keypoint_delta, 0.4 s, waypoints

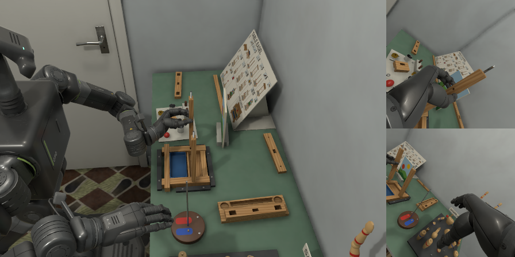R -117 709 380, 37 91 21, 80 -42 43, 96, tips 15 -12 123, 21 106 124, 4 106 125, -13 107 122, -28 104 102. L -19 822 883, 100 0 8, 8 -4 -100, 17, tips 15 -31 124, 24 -62 126, 6 -63 125, -10 -43 56, -22 -42 51. Base. Camera 1021, 0 71 71, 100 0 0

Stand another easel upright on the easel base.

R500499501 L499507498500499516502498487t503478492i498514495m499508496r500500500l500500500 B500500500
